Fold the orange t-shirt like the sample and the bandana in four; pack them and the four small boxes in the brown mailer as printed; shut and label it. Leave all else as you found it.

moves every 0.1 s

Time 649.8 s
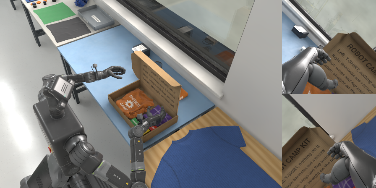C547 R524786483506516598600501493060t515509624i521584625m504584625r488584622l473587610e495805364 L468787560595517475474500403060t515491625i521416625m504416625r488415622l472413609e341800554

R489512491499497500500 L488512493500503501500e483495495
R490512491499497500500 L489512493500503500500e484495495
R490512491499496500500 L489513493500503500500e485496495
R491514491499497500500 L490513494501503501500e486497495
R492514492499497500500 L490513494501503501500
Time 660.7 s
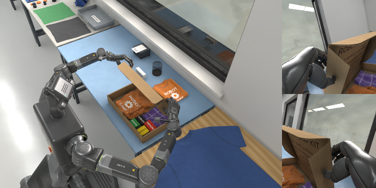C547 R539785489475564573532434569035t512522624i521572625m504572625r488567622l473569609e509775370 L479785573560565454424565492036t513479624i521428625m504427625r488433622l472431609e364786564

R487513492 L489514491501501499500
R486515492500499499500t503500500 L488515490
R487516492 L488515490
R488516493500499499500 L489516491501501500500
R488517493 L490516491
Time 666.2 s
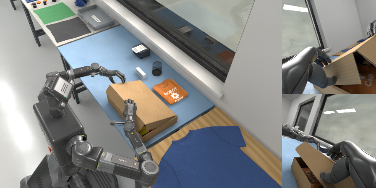C547 R476803500477566572520431570051t516514624i521579625m504580626r488580622l472582609e511777376 L463815565559566453425566498041t515481625i521425625m504425625r488424622l472423609e348798557

Rt498500500
hold
R500500499
R501504500 Lm499501500
R502509500t497500500
R503512501
R504513502 Lm500501500
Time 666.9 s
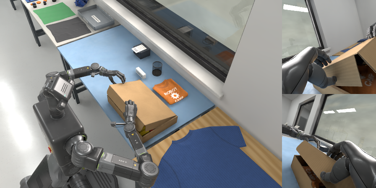C547 R477807500477566572520431570051t516514625i521580625m504581626r488580622l472582609e510780376 L463815565559566453425566498041t515481625i521425625m503426625r488424622l472423609e348798558

R505513503 Lm501500500
R505512503m500499499 Lm501499500
R506511503i499500500
R504511502t497502499e497509501
R503507501e498506501
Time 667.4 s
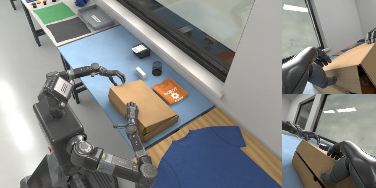C547 R479813502477566572520431570052t514513624i521580625m504581625r488580622l472582609e508786377 L463815565559566453425566498041t515481625i521425625m504425625r488424622l472423609e348797557

Re499502501
Rm500498500
hold
Rt499502500
Rt499503500
R500500499501500499500t500502500m500500501r500496500l500496500
R500501498t501508500i500496500m500498500r500495500l500495500
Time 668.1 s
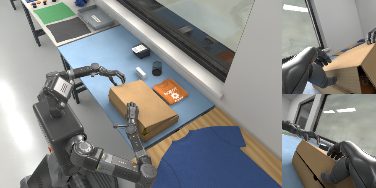C547 R480814502478566572520431569052t515513624i521580625m504580625r488580622l472581609e508787377 L463815565559566453425566498041t515481625i521425625m504425625r488424622l472423609e348797557

R500501498503499498500r500498500
R500500499505497498500t500508500i500496500l500497500
R501500499506495497500t499507500i500496500m500497500r500499500l500497500
R502500500507494497500t499506499
R503501501507495497500t498506499i500496500m500497500l500497500
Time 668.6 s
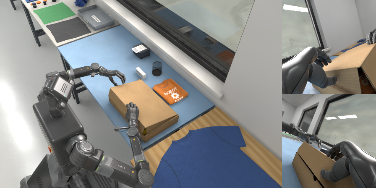C547 R480814502475561576513425564042t518520625i520576626m504578625r488577622l472575609e503799374 L463815565559566453425566498041t515481625i521425625m504425625r488424622l472423609e348797557

R503501501506495498500t498506499i500495500m500497500r500499500l500497500
R504501500504496498500i500495499
R503501499t497505499m500497500r500499500l500498500
Rt497505499i500495499r500499500l500498500
R501499499501500500500m500497500
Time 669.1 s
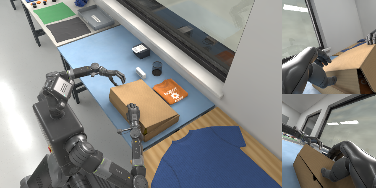C547 R481814502473557578507421561035t519524624i520574625m504575625r488576622l473572609e496809373 L463815565559566453425566498041t515481625i521425625m504425625r488424622l472423609e348797557

Rr500499500
Rt497504500i500496500l500499500
Rt497503500r500499500 L501496500500500501500t500497499i500501500r500502500l500501500
Rt497502500i500497500l500499500 L503489502500500502500t500492499i500503500m500502500
Rt497500500i500498500 L506481505500499503500t500496500i500504500m500504500r500504500l500504500
